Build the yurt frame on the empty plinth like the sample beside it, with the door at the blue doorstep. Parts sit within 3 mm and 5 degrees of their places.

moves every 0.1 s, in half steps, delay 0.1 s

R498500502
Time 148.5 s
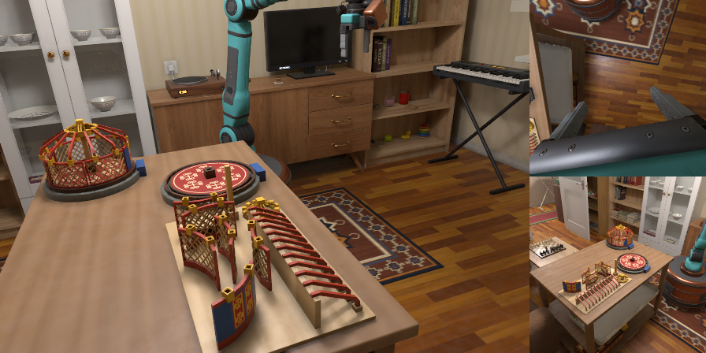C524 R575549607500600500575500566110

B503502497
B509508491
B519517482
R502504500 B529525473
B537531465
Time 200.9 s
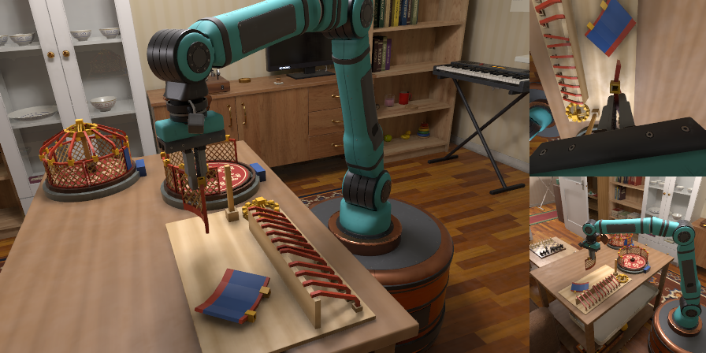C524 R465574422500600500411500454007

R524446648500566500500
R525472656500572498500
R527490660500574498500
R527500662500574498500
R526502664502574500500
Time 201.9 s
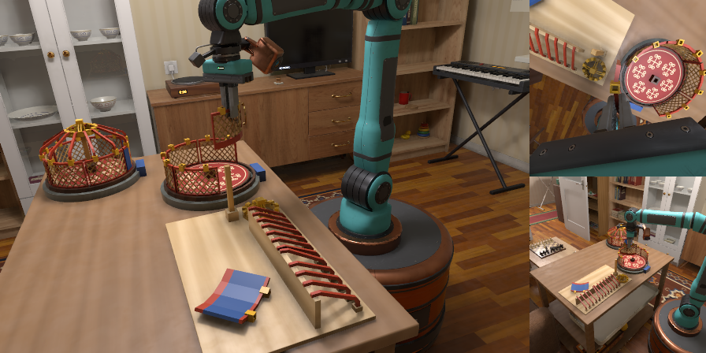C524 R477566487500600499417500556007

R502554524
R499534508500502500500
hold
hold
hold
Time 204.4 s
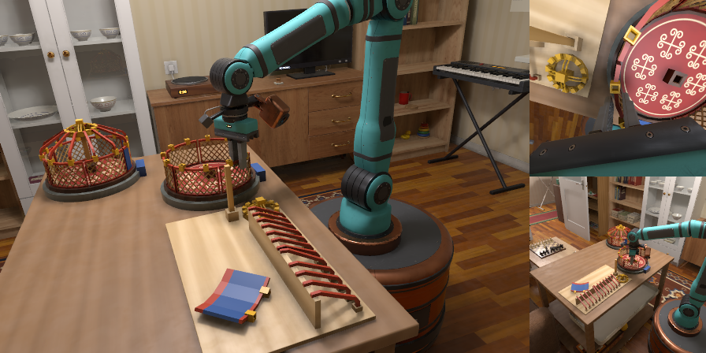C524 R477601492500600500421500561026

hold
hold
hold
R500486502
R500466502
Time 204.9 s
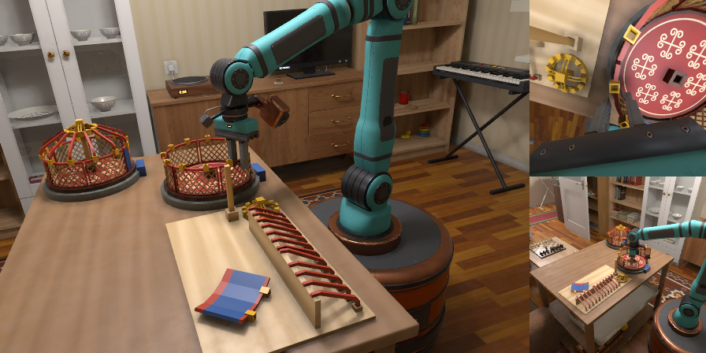C524 R477601492500600499421500561026

R500428502
R500400498502496500494
R501406480504486502500
R505434454508474505500
R512468415513454509500
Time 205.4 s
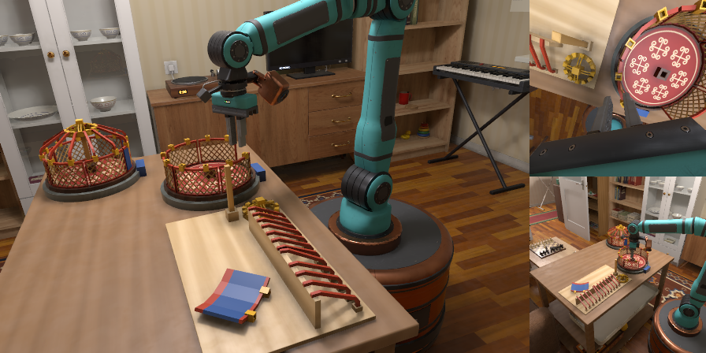C524 R478583488498600502416498555020

R518488381519436513500
R522498359523424514500
R523502351527420514500
R523500349529418510500
R523500347531418508500
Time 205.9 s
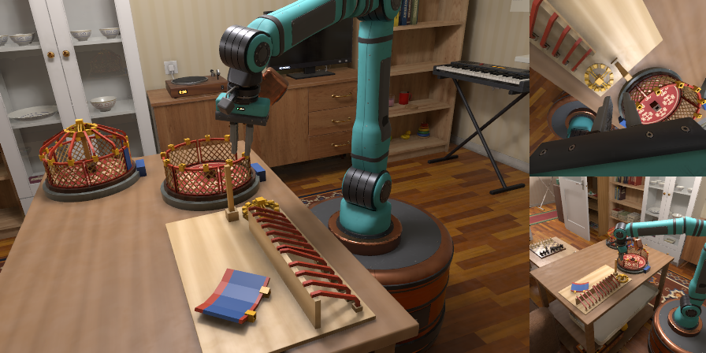C524 R482581458483597516401483500020

R523498347536420505500
R523500347538422503500
R523500349542424501500
R525504349542426499500
R522518353544430495500
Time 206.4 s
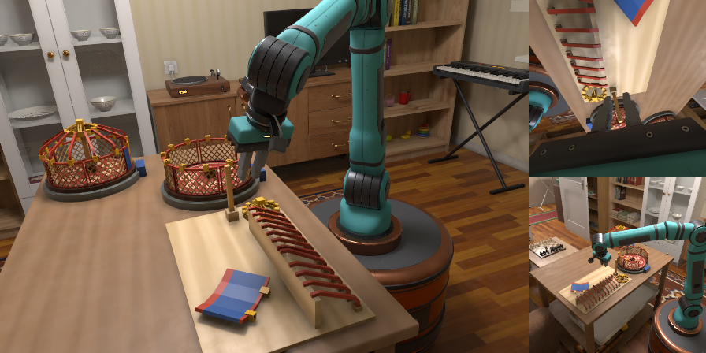C524 R488581422467589530421492439020

R522542359545434493500
R517574375543442493500
R516602391538450495500
R512620415530460494500
R509624436522470496500
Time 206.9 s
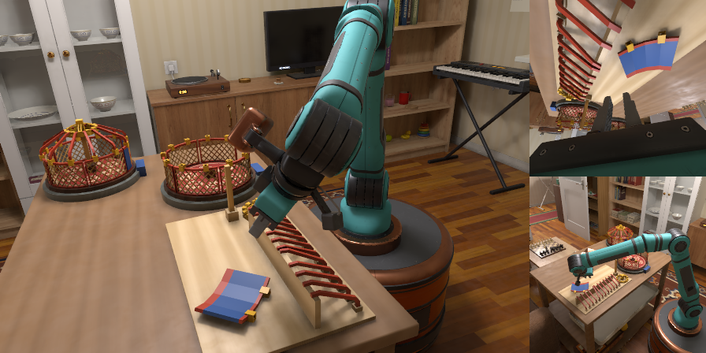C524 R493598394455579541456520413020

R505598464512482497500
R501564486
R500530498
hold
hold
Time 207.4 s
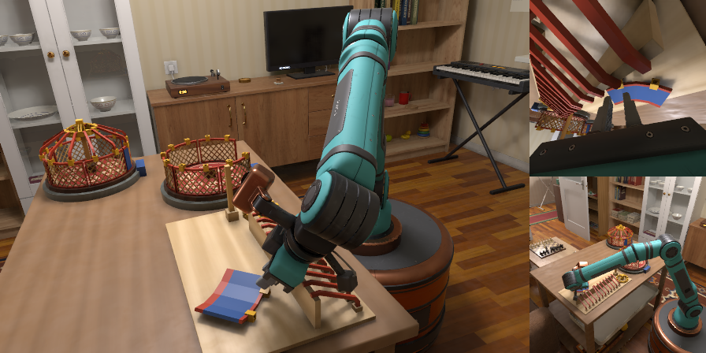C524 R494612389453578542463526411020

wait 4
R498498504
hold
hold
R500498502
hold
hold
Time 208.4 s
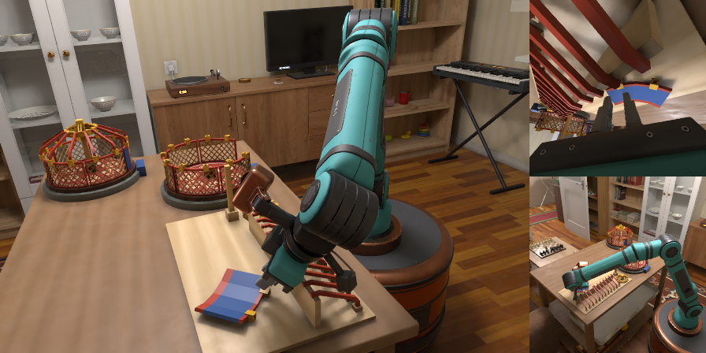C524 R493611389453578542463526411020

R498506502
R498510502
R498516502
R500518502
R500518504
R500518504
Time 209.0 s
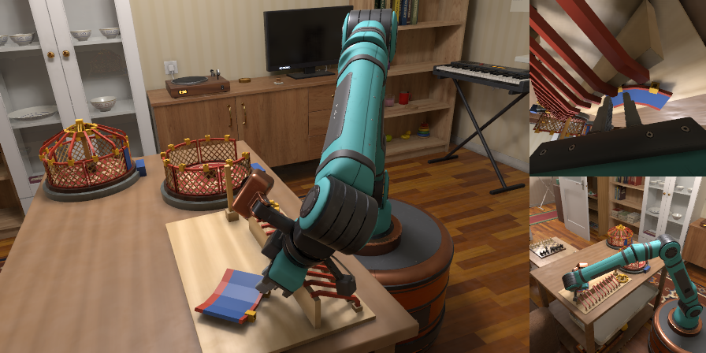C524 R493614389453578542463526411020

R500516504
R500516502
hold
hold
R498500502
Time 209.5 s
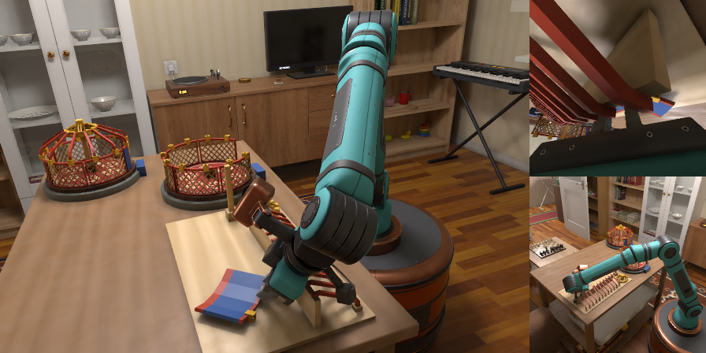C524 R493618389453578542463526411020

hold
hold
R500500502500500500480
hold
hold
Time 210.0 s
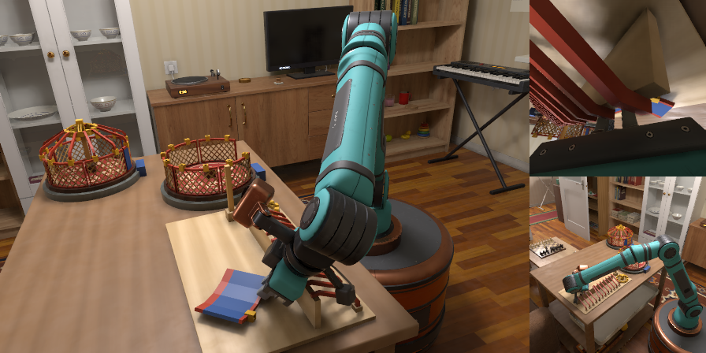C524 R493618389453578542463526411012

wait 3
R500486504
R498464504500500498500
R498422506497500490500
R496388506493500481500
R493384508490500471500
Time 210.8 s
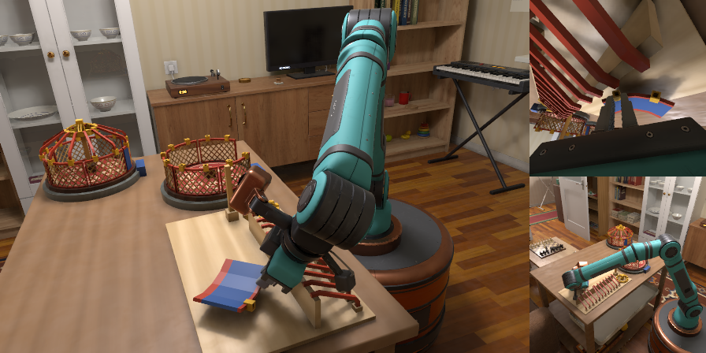C524 R493606389457581541464526410012

R491408509489500463500
R489448511487500459500
R491480511487498457500
R491496511487498459500
R493500510485498459500
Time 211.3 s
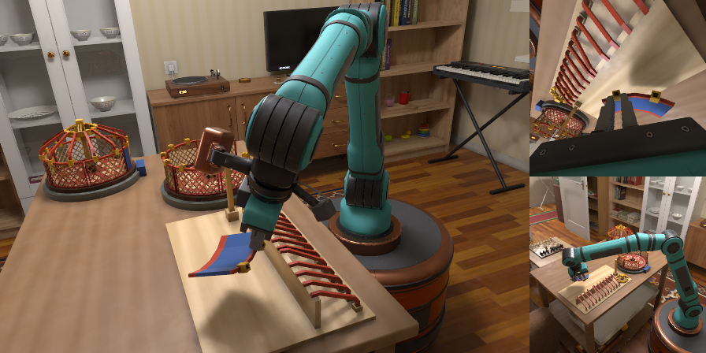C524 R491594391484593532474528408012

R491500509485500457500
R491502511485500457500
R491502509485500457500
R493500510483498459500
R493498510483498459500
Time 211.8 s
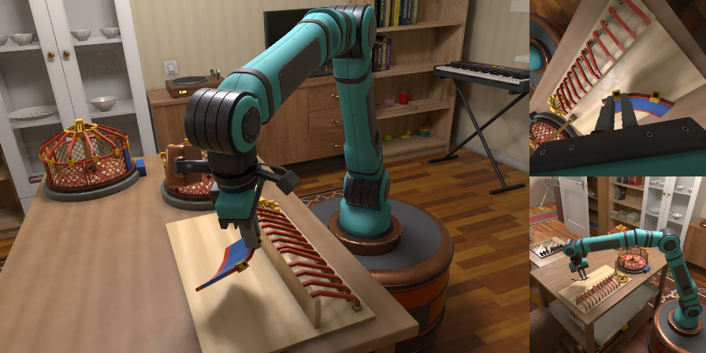C524 R490595393516596521483524404012

R491496511483498459500
R491496511483500459500
R491496511483500459500
R491496509483500459500
R491494509483500459500
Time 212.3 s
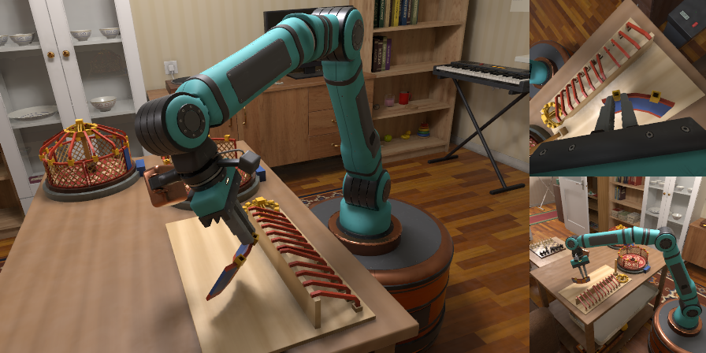C524 R488594395546588509490515402012

R489494511483500459500
R489494511483500459500
R489494511483500459500
R489492509483500461500
R491492509484500467500
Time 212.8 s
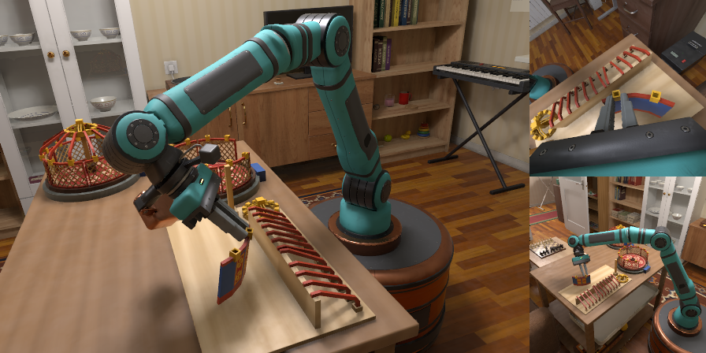C524 R486592396572570499494505400012

R491496507488500475500
R496508506
R500518504
R500516504
hold
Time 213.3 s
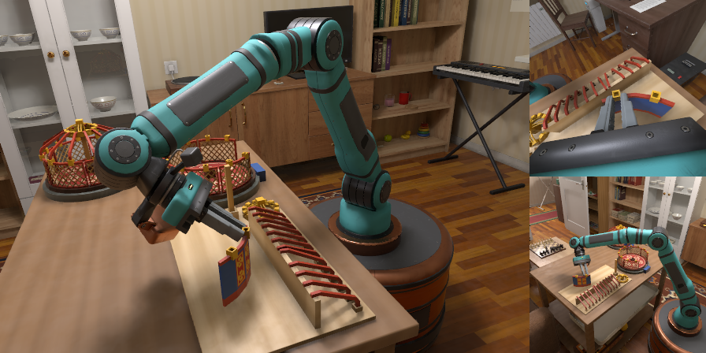C524 R485594397579561495494500400012

hold
R500500502
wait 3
R498506502500500498500
R498514502
R498518502
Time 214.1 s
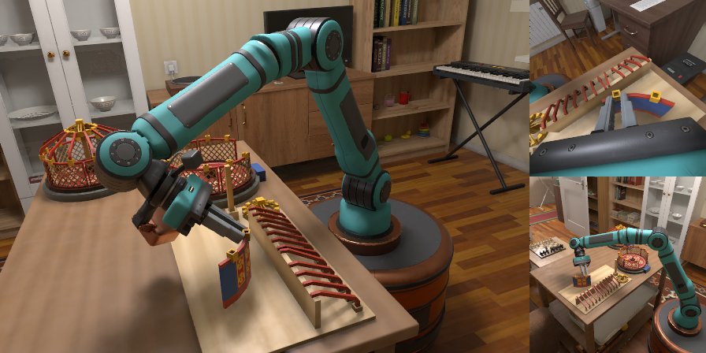C524 R485595397579561495494500400012

R500518502
R500516504498500500500
R500516504
hold
hold
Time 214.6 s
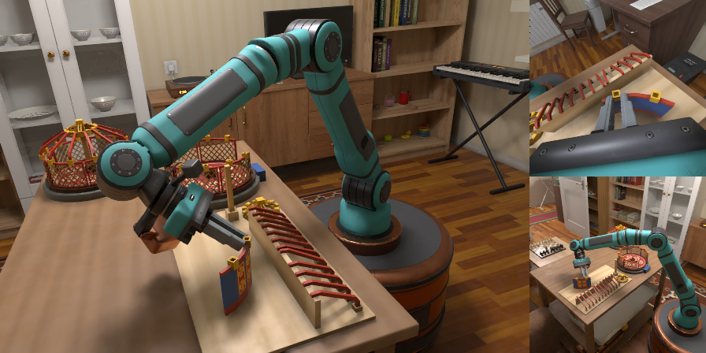C524 R485599397580560495494500400012

hold
hold
R500500502500500500510
R500500502500500500508
hold
hold
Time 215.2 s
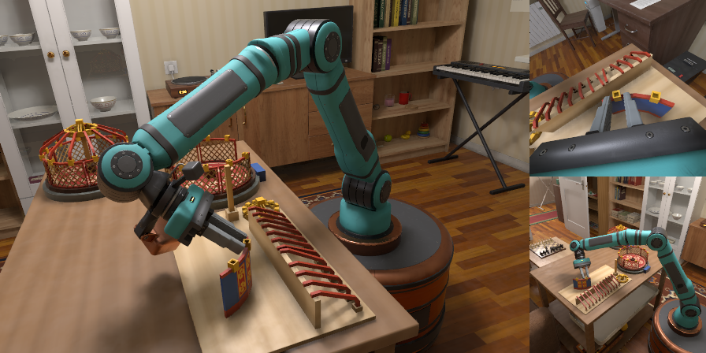C524 R485599397579561495494500400020

hold
hold
R498484502
R498464502
R500442502
R500434504498498502506
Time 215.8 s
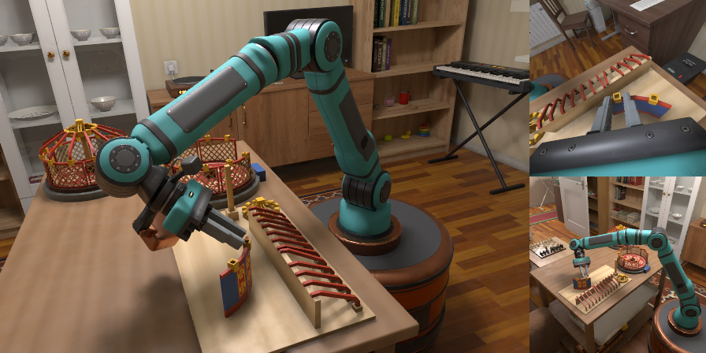C524 R485594397579561495494500400020

R500452502489492509500
R500478498481484519500
R502498494472472528500
R503506492467464538500
R501508490465458542500
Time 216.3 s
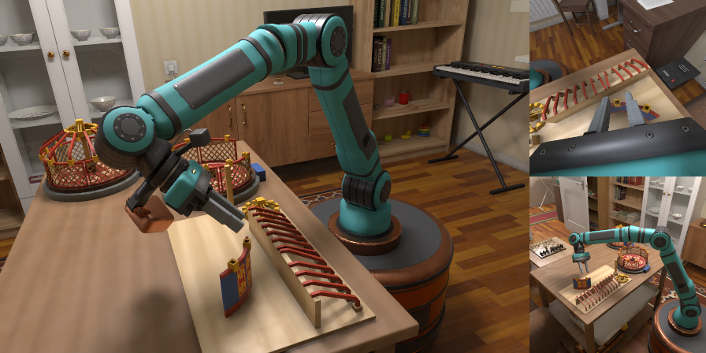C524 R485589395570572496510485402026

R501506492465456544500
R499506490469452544500
R501506490471450544500
R499504490475448544500
R499504492479446545500
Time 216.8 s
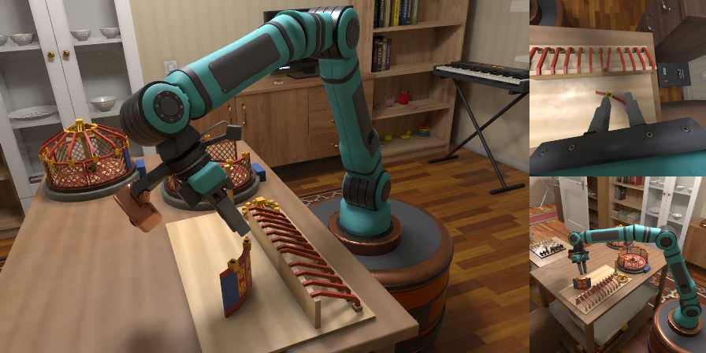C524 R486590393543590498553473420026

R499504492483444543500
R499502490485444543500
R499502490489444541500
R497502492493446540500
R498504494498454534500
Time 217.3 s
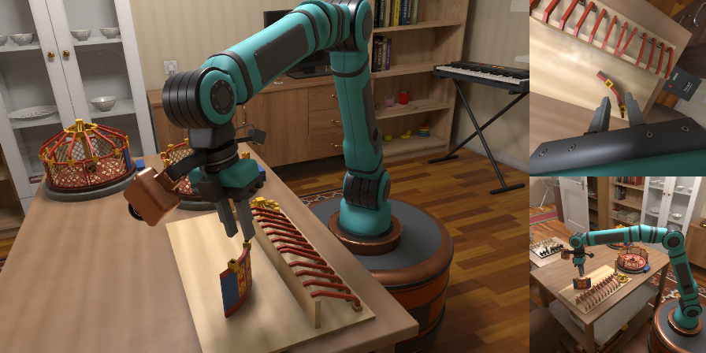C524 R485590390512599500588490454026

R498510496498468524500
R498524500499482514500
R498532502
R498526504500498502500
R500514502
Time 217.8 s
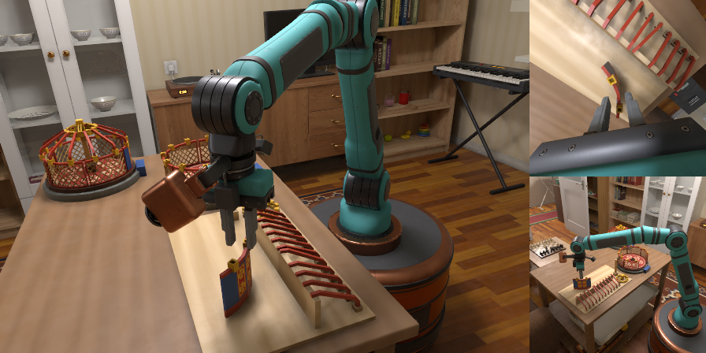C524 R485595389500600500595500468026

hold
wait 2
R498506504
R498514502
R498522502
R500528502
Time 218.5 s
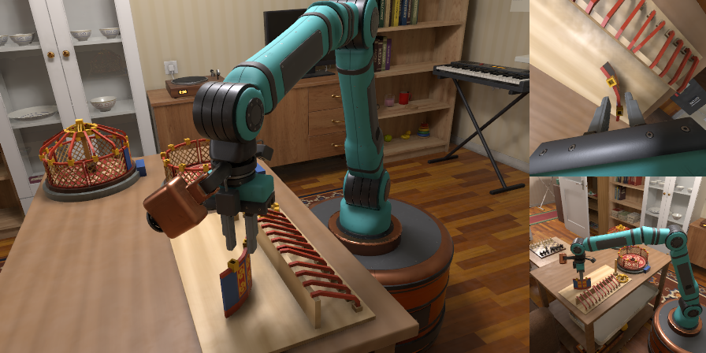C524 R485597389500600500595500468026

R500530504
R500530504
R500526502
R498520502
hold
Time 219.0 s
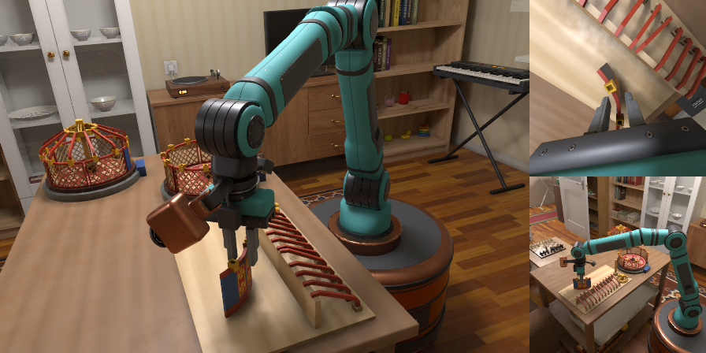C524 R485603389500600500595500468026

hold
hold
R500500502500500500474
hold
hold
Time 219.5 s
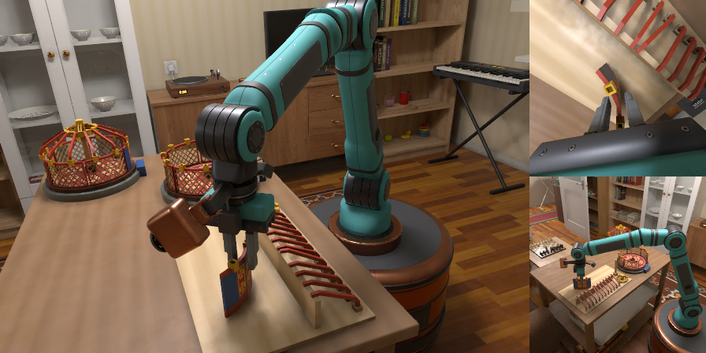C524 R485604389500600500595500468007

hold
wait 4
R500490504
R499472508
R498434524500496500500
R497398544500494500500
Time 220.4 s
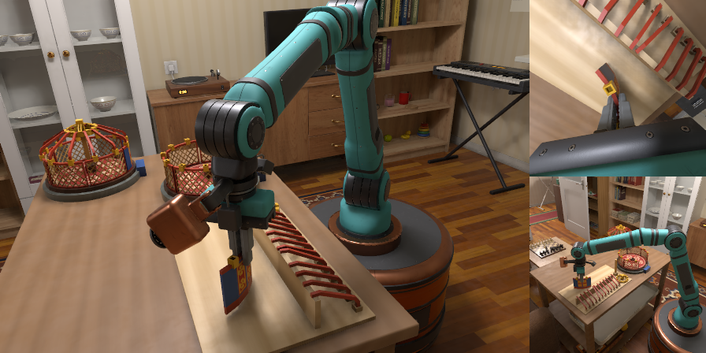C524 R485600390500600501595500469007

R497374570498490500500
R498374592498486500500
R498392614500482500500
R497414630502480500500
R496446646502478500500
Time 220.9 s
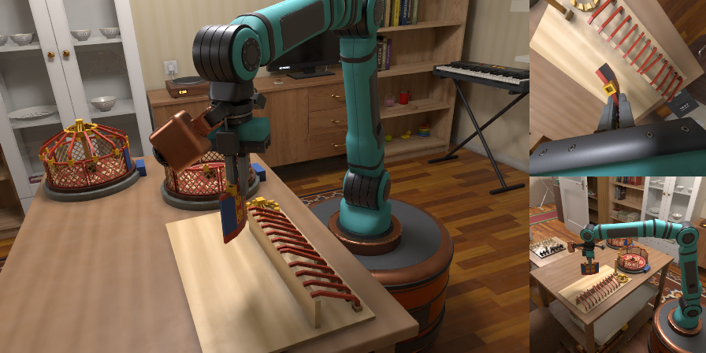C524 R485574411500600500598500480007

R495472654500478500500
R495492658500476500500
R495498660500476500500
R495502660502476500500
R495500660502476500500
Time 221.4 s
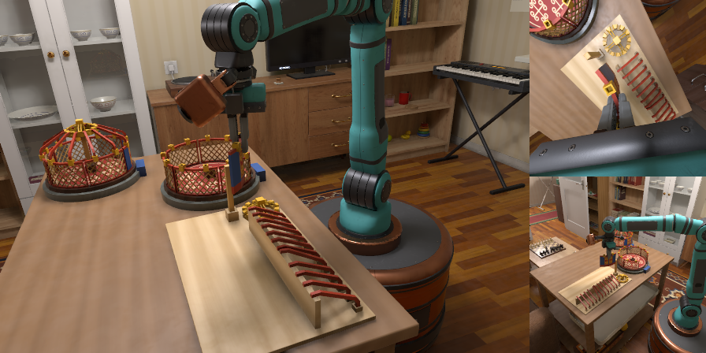C524 R484571446500600499600500498007

R495502660502476500500
R495500662502476500500
R495500662502476500500
R495500660500476500500
R495502660500476500500
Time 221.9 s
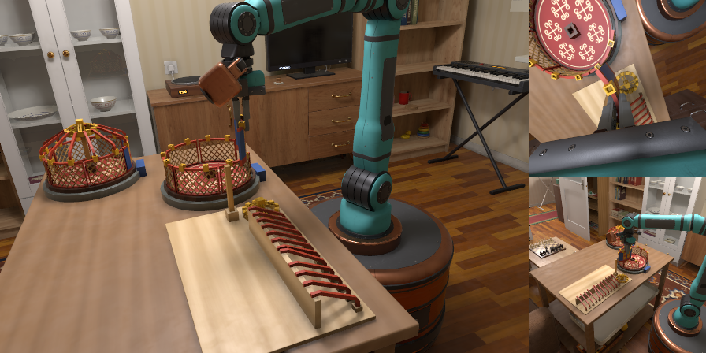C524 R483571482500600499598500517007

R495502660502476500500
R493502658502478500500
R493500650502478500500
R493502624502482500500
R496504590502486500500
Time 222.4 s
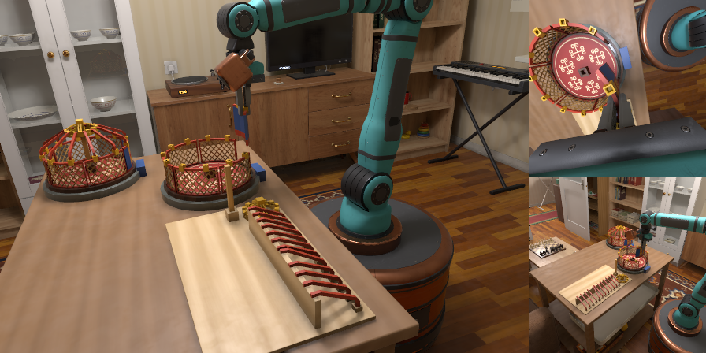C524 R482571515500600499594500535007

R496514552
R496524524
R497522510
hold
hold
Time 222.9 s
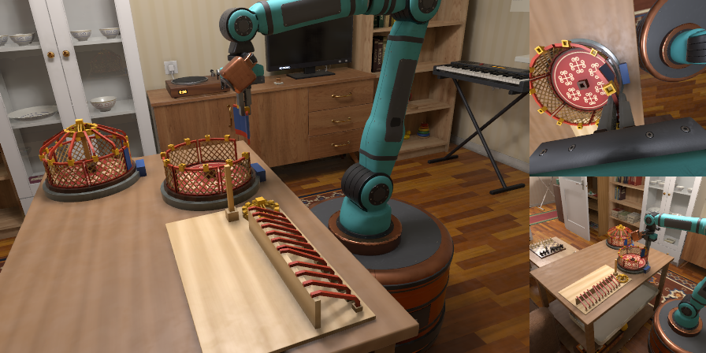C524 R482574521500600500593500537007

hold
R498520502
R496542502
R496564502
R498574502
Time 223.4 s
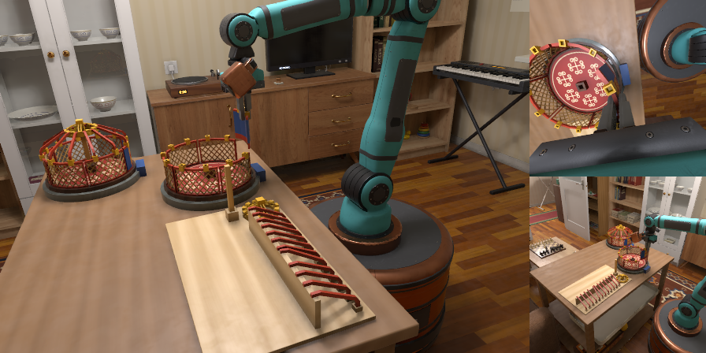C524 R481580521500600500593500537007

R500574502
R500570502
R500558504
R500544504
R498530502
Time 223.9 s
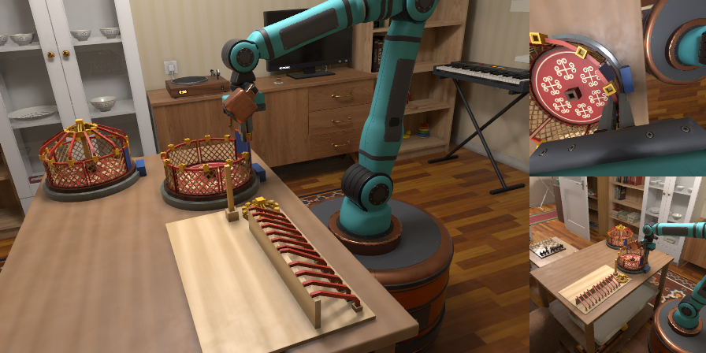C524 R481595521500600500593500537007

R500524502
R498520502
R500520504
R498518504
R500518504
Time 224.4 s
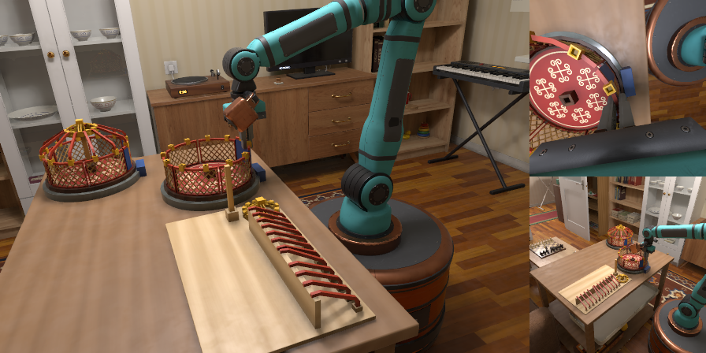C524 R481599521500600500593500537007

R498512502
hold
hold
hold
R500502504500500500500
R500502504500500500519
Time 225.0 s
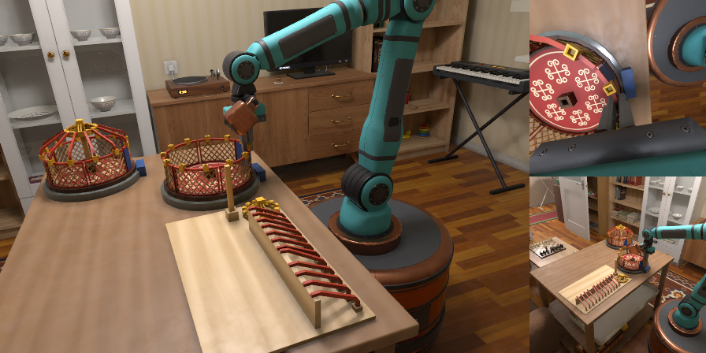C524 R481601521500600500593500537007

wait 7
R500502502
hold
hold
hold
R498486504
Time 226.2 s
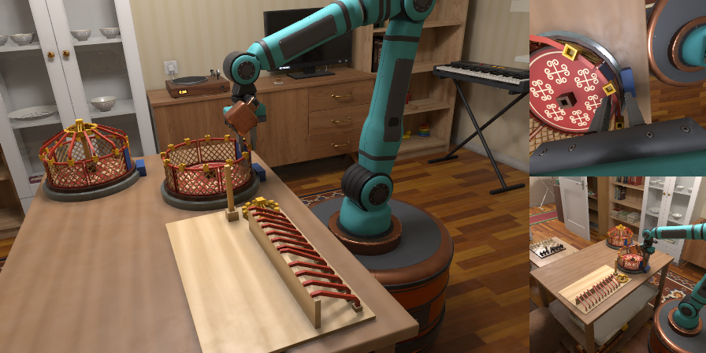C524 R481601521500600500593500537026

R498464504
R498424502
R498396496500500500504
R496406470
R490436437
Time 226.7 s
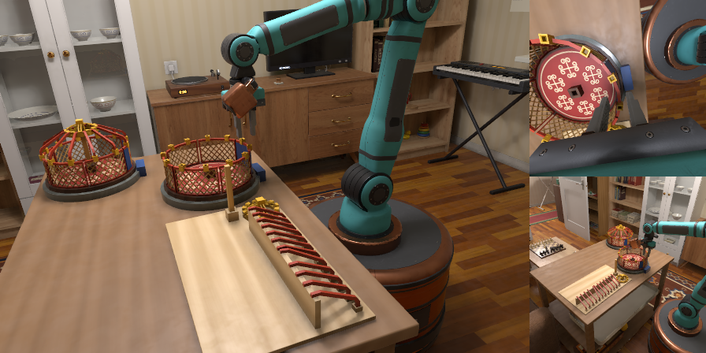C524 R481585519499600500593500537030

R484472393
R480490360500502500500
R479500340
R478502334
R478502332
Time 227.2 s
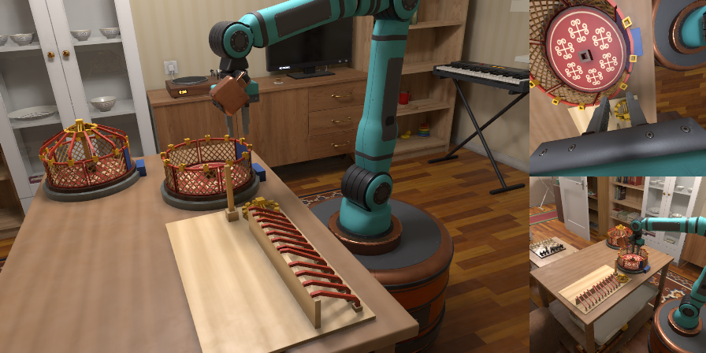C524 R477581489499600501593500536030

R480502336498502498500
R484502363
R487504397
R492510441
R496516474
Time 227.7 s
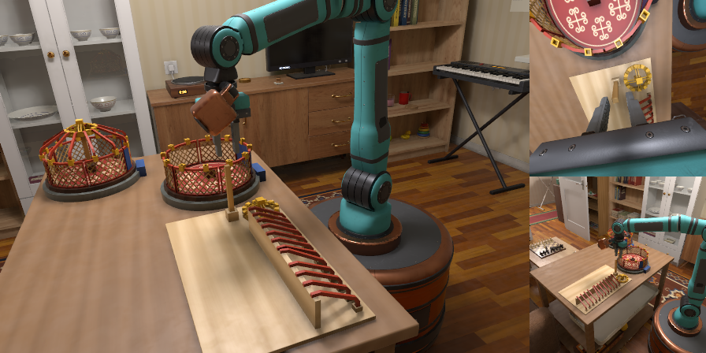C524 R474581461500600501593499535030

hold
R498508500
hold
hold
hold
R498516504
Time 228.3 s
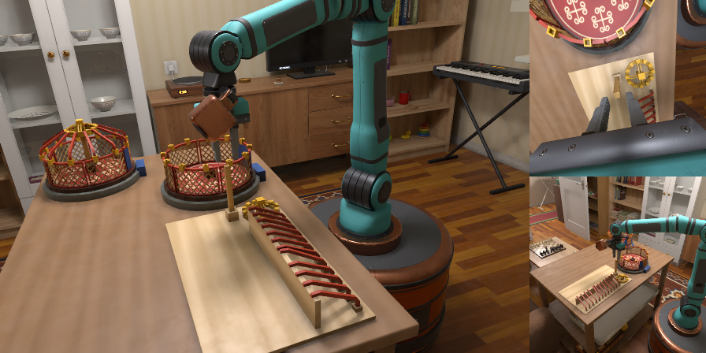C524 R474583459500600501593499535030

R498530504
R498546502
R498552502
R500550502
R500540504
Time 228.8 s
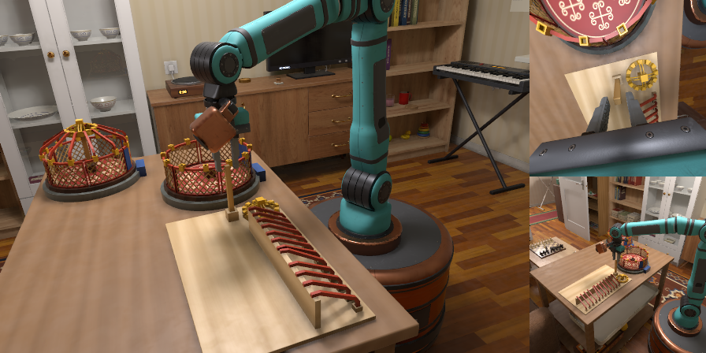C524 R473591459500600501594499535030

R500528504
R498520504
R498512502
hold
hold
